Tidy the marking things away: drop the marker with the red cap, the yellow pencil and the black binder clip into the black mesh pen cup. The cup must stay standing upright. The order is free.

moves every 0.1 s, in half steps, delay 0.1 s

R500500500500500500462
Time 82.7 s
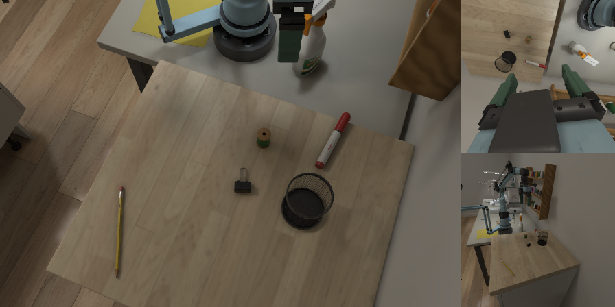C568 R518630351504600496504504600094

R496514488497492505500
R490538471491478509500
R483562454488460512500
R478578445487444510500
R477584439487434510500
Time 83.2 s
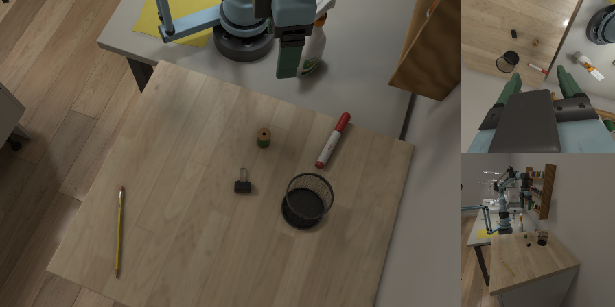C568 R515639345500599490485510598068

R477584439487428510500
R477580439486426512500
R475578441486426514500
R475578441486426516500
R475578443487428518500
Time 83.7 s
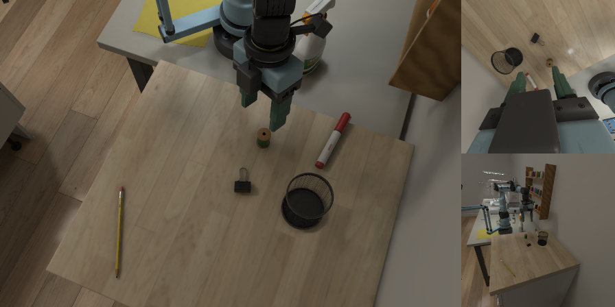C568 R509660330499598479430515569056

R475582441485428520500
R473584441485430520500
R476588447487436520500
R481590456489442520500
R491580469492458515500
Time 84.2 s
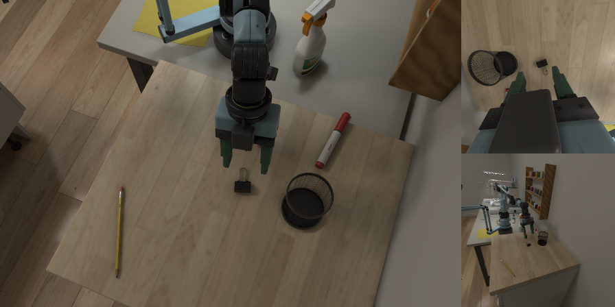C568 R503681316499594467402505517056

R495562482495478509500
R499536492
R500516498
hold
hold
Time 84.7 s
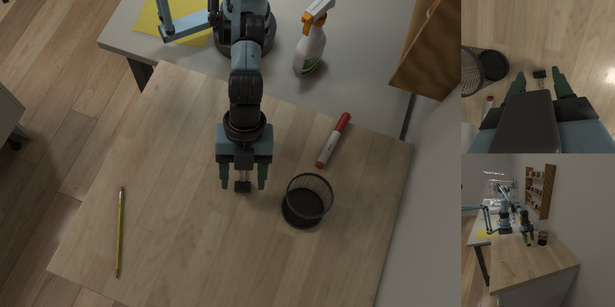C568 R502692312499593464400500502056

R500502500
R500514498
R499530494
R499538492
R499538494
R499530496
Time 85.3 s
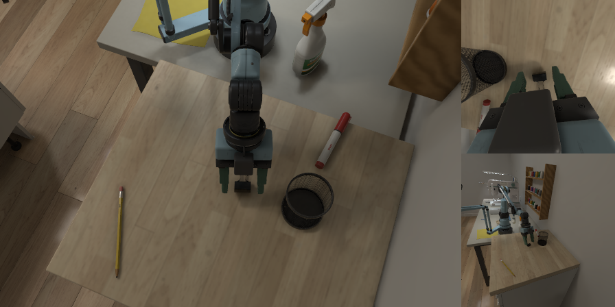C568 R502697311499593464400500502056

R500520498500500500460
R500510498500500500460
R500504498500500500460
hold
R500500500500500500460
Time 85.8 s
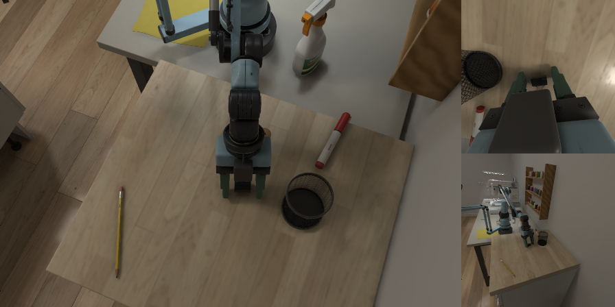C568 R502702310499593464400500502046

R500500500500500500468
hold
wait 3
R500488500
R500474502
R502450500500496502500
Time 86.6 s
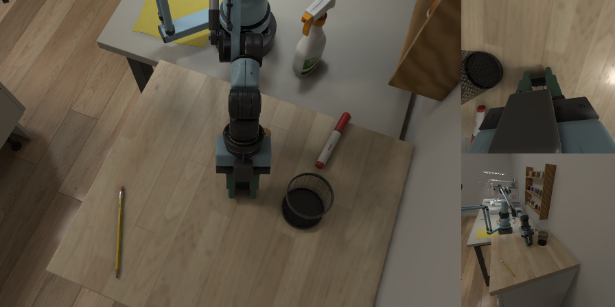C568 R502701310499593464400500502031

R506426497501488504500
R515402494501476506500
R527388488499464508500
R544388481499454510500
R563396473500450512500
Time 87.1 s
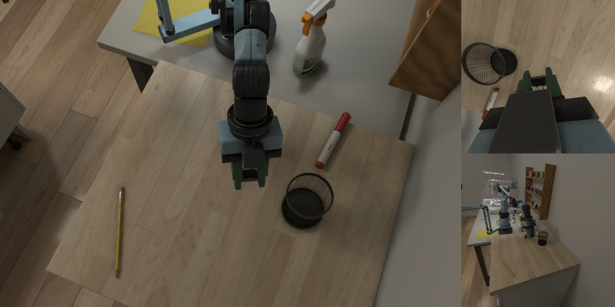C568 R505679309501593464401495484031

R586426465498450512500
R603458458498452510500
R605486460497458508500
R596500466497466507500
R567512478499476504500
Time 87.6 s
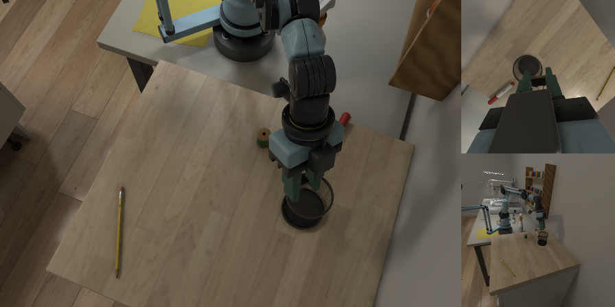C568 R527666300506594465416486447031

R538520486498488502500
R515516494500496500500
hold
hold
hold
R500512500
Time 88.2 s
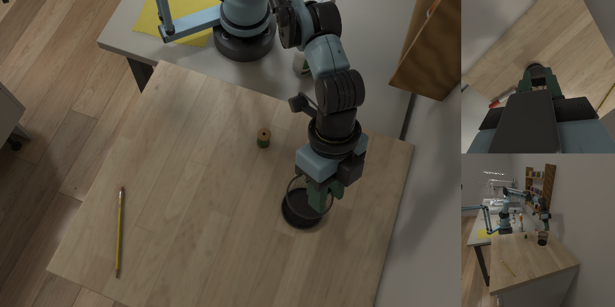C568 R535669297508594466421485441031

R500524500
R500530500
R500528500
R500524500
R502516500500500500515
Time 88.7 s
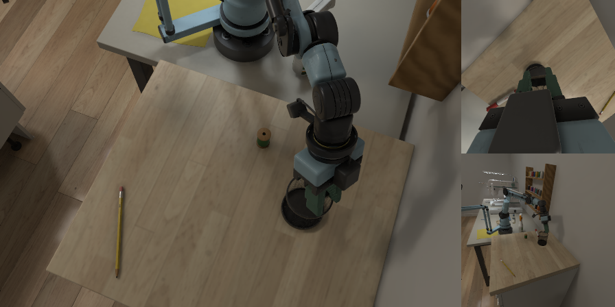C568 R535674297508594465421485441031

R502508500
R500504500
hold
hold
hold
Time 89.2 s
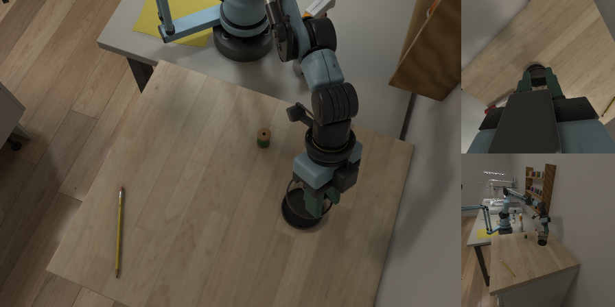C568 R535676297508593465421485441039

hold
hold
hold
R500486500
R502470502500498502500
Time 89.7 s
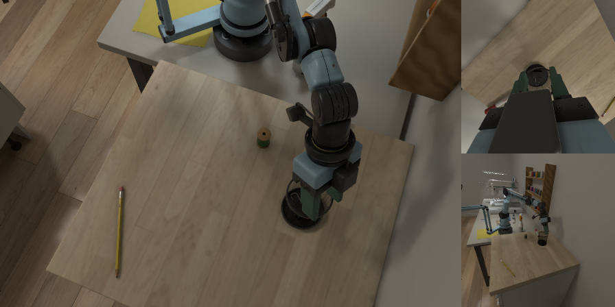C568 R535676297508594465421485441046

R506454513500496502500
R512448527499488504500
R521468549498468514500
R528496567498446525484
R529518575496432529500
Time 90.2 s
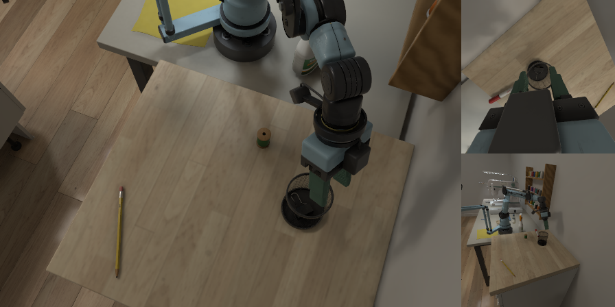C568 R537667302507594466428481433046

R527524571498428529500
R524524567498426531500
R522522566498426531500
R520522566500426530500
R520524564502426530500
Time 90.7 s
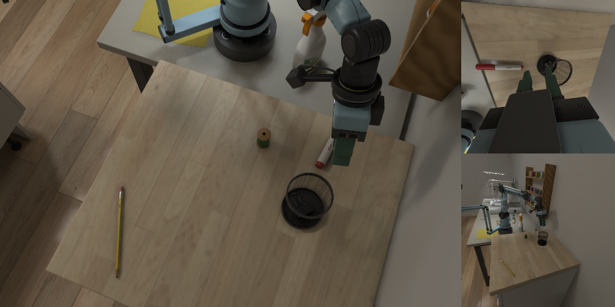C568 R544672320503594467486467406030

R520524564502426528500
R520524564502426528500
R518526568502426528500
R516532566502426528500
R512548555504430526500
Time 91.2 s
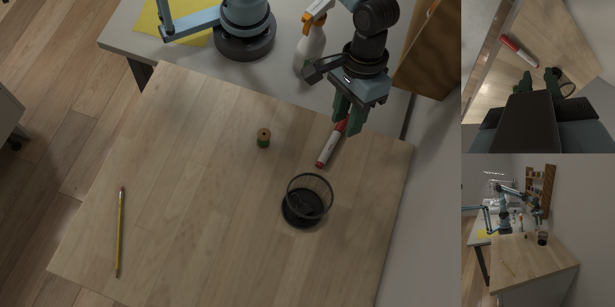C568 R549678336500595469553474419030

R510562537503438522500
R507560517502460514500
R503550506501480506500
R500528500502494502500
hold
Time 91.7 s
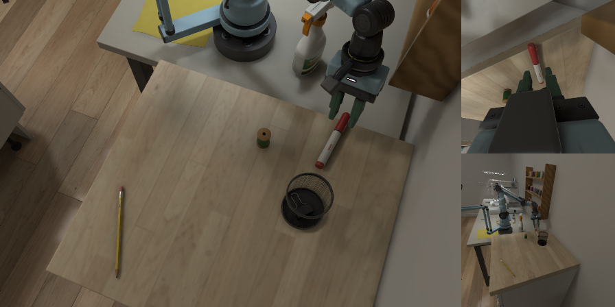C568 R551691345498595470585486449030

hold
hold
R500516498
R499532496
R499540494
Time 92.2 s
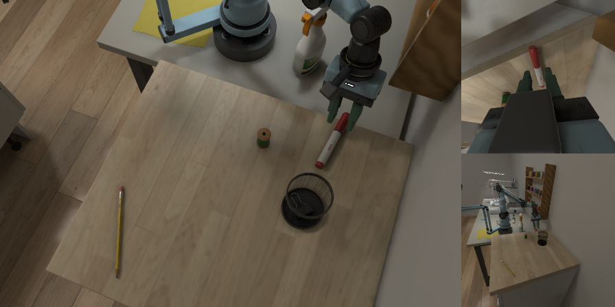C568 R551694344498596471585486450030

R499538494
R499530496
R500520498500500500470
R500510500
hold
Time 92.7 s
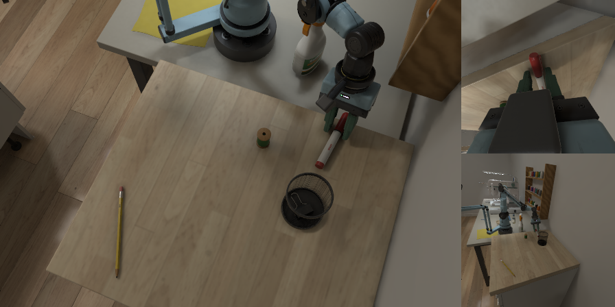C568 R551702343498596471585486450030

hold
hold
hold
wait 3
R500488500
R500474500
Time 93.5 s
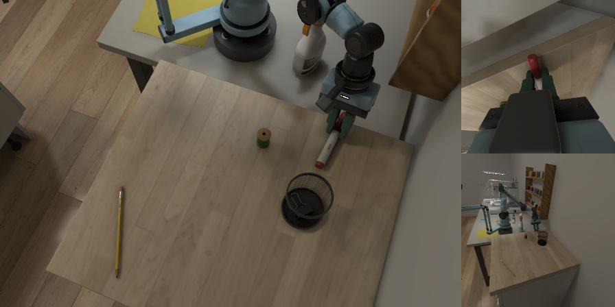C568 R551702343498596471585486450019

R499450496498504498500
R499430492495512495500
R499412482490530485500
R498402472484546476500
R496402462483556466500
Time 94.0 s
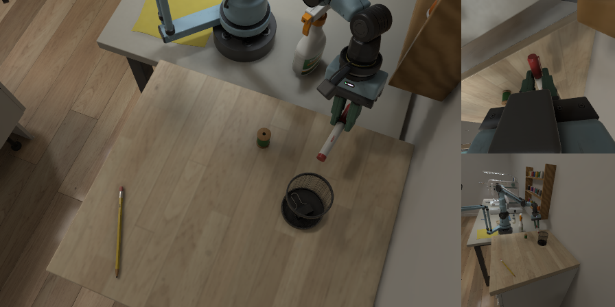C568 R551688342500595468580481443019

R496408456484560460500
R497416450485560456500
R496422446487560451500
R495430442490556449500
R493434438494554444500
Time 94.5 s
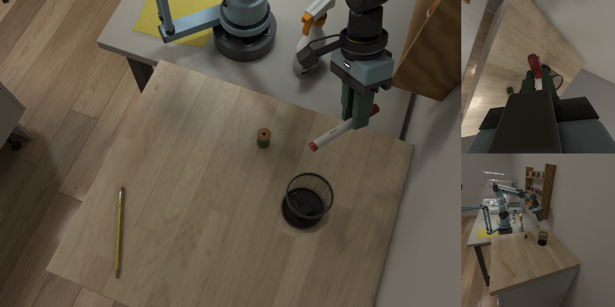C568 R550666331511588454532453418019

R493440436499552441500
R490446435503550441500
R490452431507546440500
R487458425511544440500
R484470419515542439500
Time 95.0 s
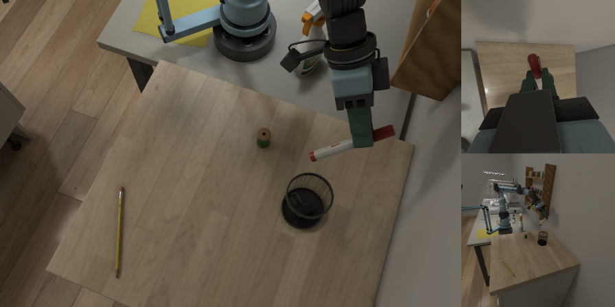C568 R548651315530578445469453417019

R481484416517538439500
R480504420518532445500
R481518426519528451500
R486526447515518467500
R492528471510510482500
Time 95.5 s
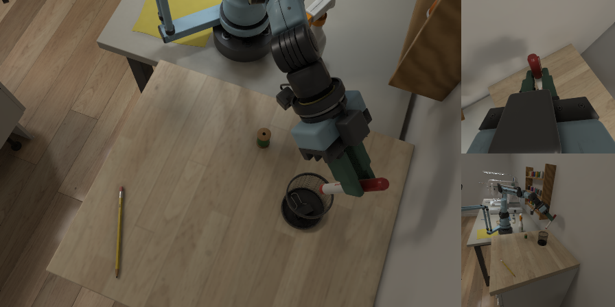C568 R543649295548566443429491430019

R496518488503504493500
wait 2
R500500500
hold
R498508502
R493522509
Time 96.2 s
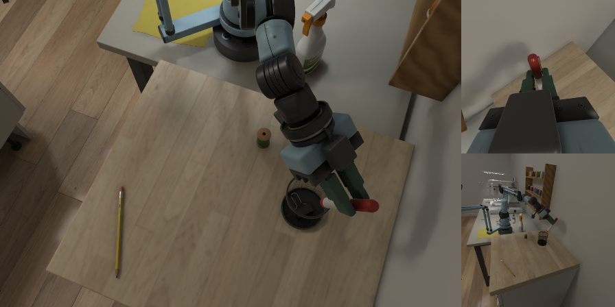C568 R542653291551565443426500433019

R488538514
R485552518500500498500
R481560521
R479562523
R481558521
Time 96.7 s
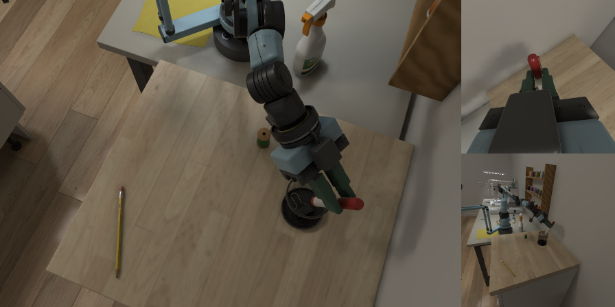C568 R539662294552564443426500433019

R485550518
R488538514
R491526509
R495516505500500502521
hold
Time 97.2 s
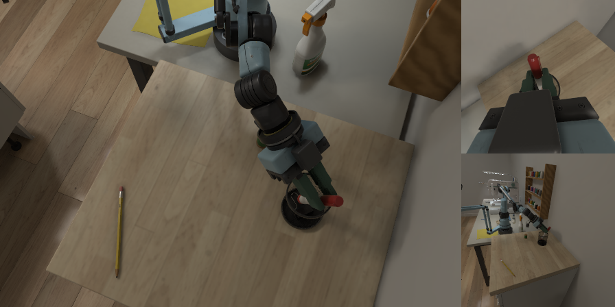C568 R535674298552564443426500433019

R500502500500500500500
hold
hold
hold
hold
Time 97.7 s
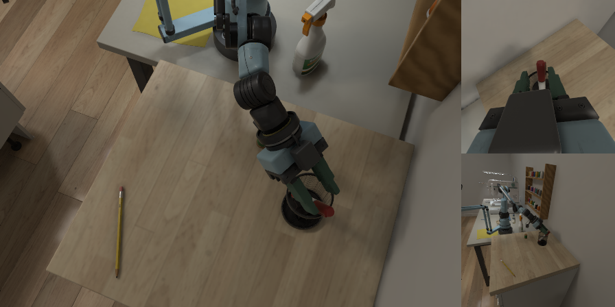C568 R535675299552564443426500433040

hold
R495488505
R487476510
R472460518
R457452521
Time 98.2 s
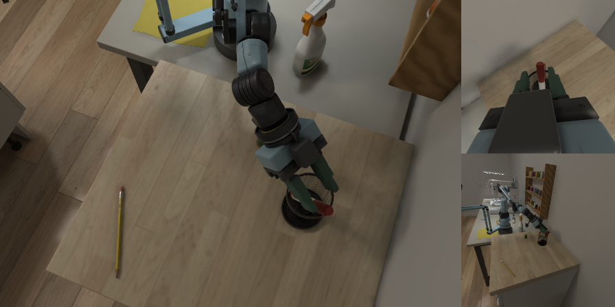C568 R534673300552564443426500433040

R425462513503506504500
R395482499507514505496
R375506490511522508500
R368520483514528510500
R368530483516532512500
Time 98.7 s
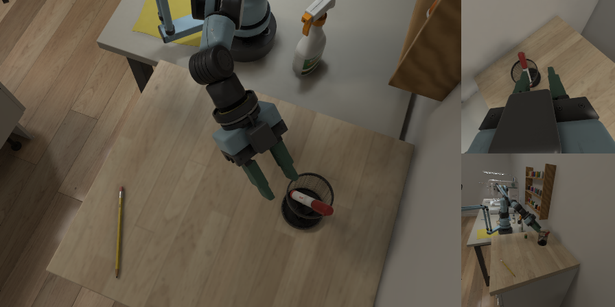C568 R513666302545568442421500439040

R366532485518534512500
R367532491520534511500
R368530495522536511500
R366530498522536509500
R366530500522536509500
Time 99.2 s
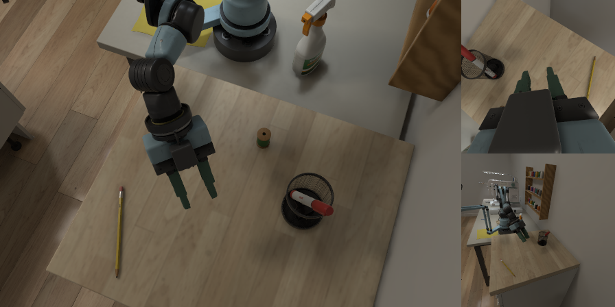C568 R480673299522580444407501464036

R367532503521534507500
R373536505519530505500
R393550504517526504500
R423564499512520502500
R457562494
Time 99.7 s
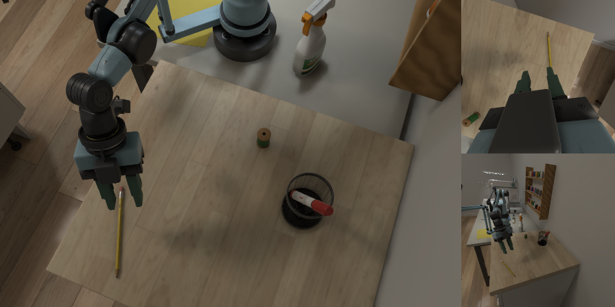C568 R449682300505589455400500490036

R483548492
R497528496
hold
hold
hold
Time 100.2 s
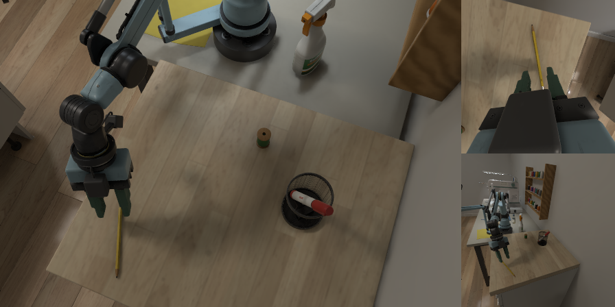C568 R443693299502591458400500495036

hold
R499514496
R497530494
R497540492
R499538494
R499530496
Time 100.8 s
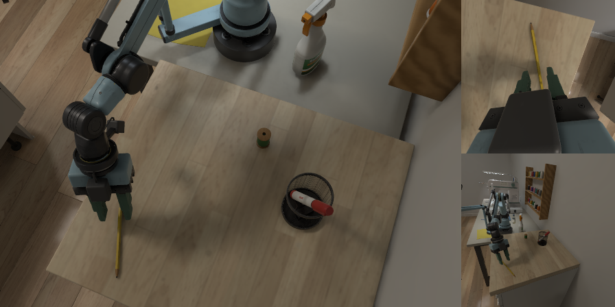C568 R443697298502591458400500495036

R499518496502500500464
R500510498
hold
R500502500
hold
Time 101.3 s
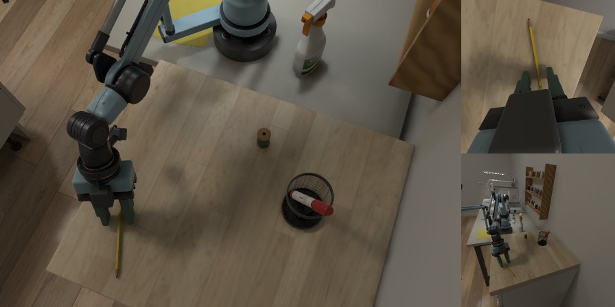C568 R443702298502591458400500495036

hold
hold
hold
hold
hold
hold
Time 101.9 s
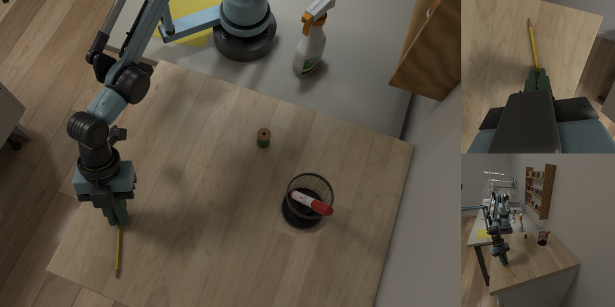C568 R443702297502591458400500495007

hold
R500488500
R502470500500502500500
R506446499498504498500
R516426498497508494500
R536416495493526483500
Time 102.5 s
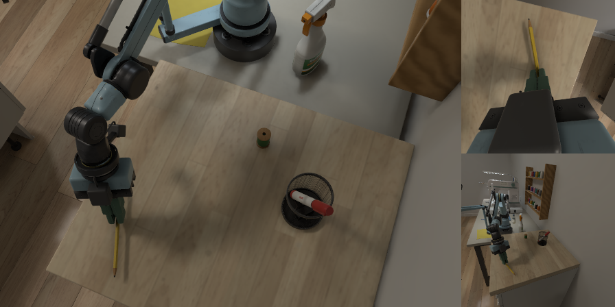C568 R443697297502591458400500496006

R558416493491544469500
R573428491490556459500
R583442490491558455500
R588454491493558451500
R586460493494558446500
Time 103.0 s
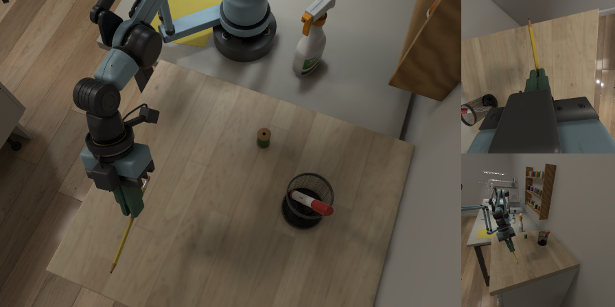C568 R457678296508586450408526530006

R582462496498556444500
R582462496500556443500
R581462498503554441500
R579462498505552439500
R577462501509548436500
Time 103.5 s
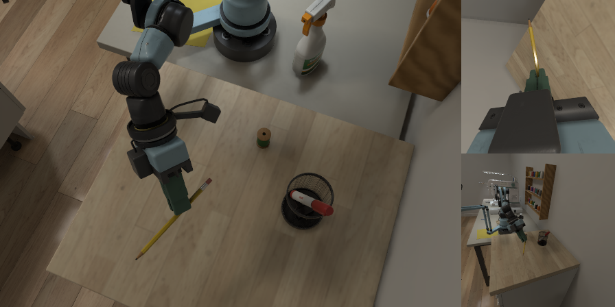C568 R478668294521578441455561565006

R577464501511548436500
R579464502515546437500
R580462504519544437500
R580460506521540434500
R582460506523538434500
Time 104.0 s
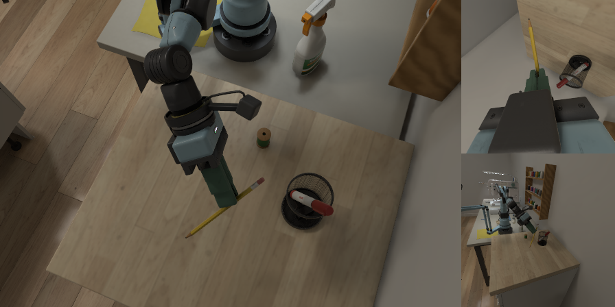C568 R498658294536569437520561577006

R584460508525536436500
R589458511529534435500
R587460511528530441500
R581464512527524450500
R564480511519516465500
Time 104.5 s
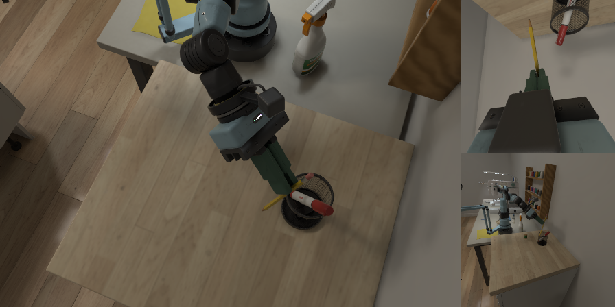C568 R519648296552558437567519572006

R544496508511510478500
R523504503
hold
hold
hold
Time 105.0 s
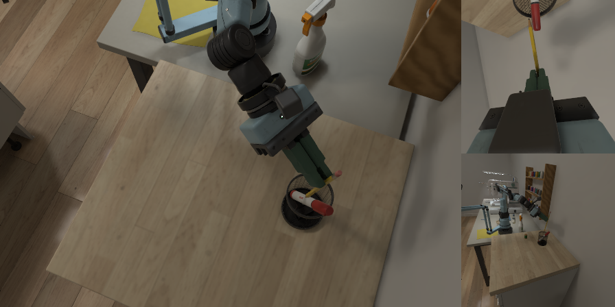C568 R529646298557554438574500567006

R498516500
R496534499
R494552499500498502500
R494562501
R493568505502500502500
R493568507
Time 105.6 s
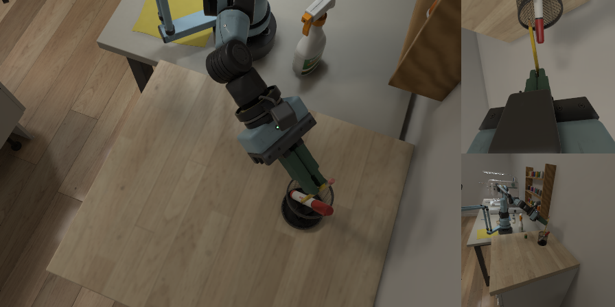C568 R528655298557554438573501568006

R495562507
R497552505
R497534505
R496522503500500500524
hold
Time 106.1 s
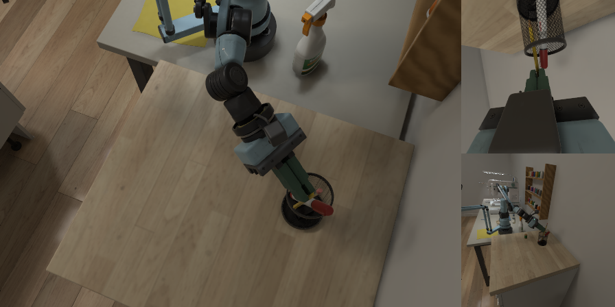C568 R527669299556555438574500568006

R500506500
hold
hold
hold
hold
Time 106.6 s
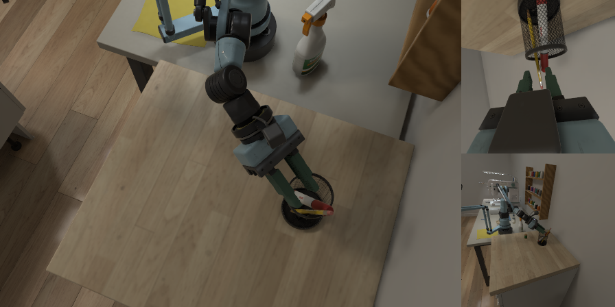C568 R527671299556555438574500568030

hold
hold
R495490505
R488476512
R479460525500500502500
R475448536505500505540
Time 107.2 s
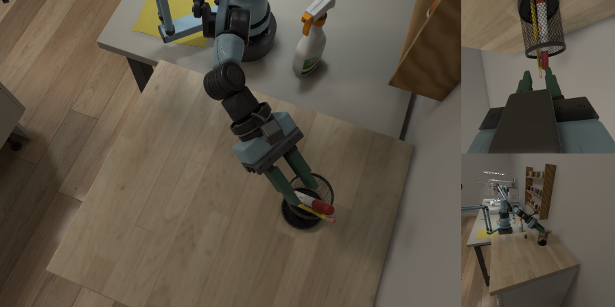C568 R526669300556555438574500568030

R472436555516500514540
R470430569526500523540
R474436573526500524540
R483452561521500519540
R492474540512500510531
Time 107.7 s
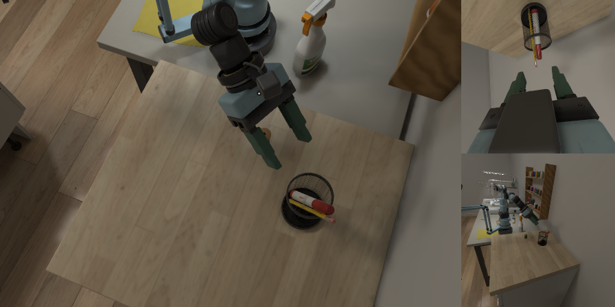C568 R519653314548570447574501568063

hold
hold
R500500498
hold
hold
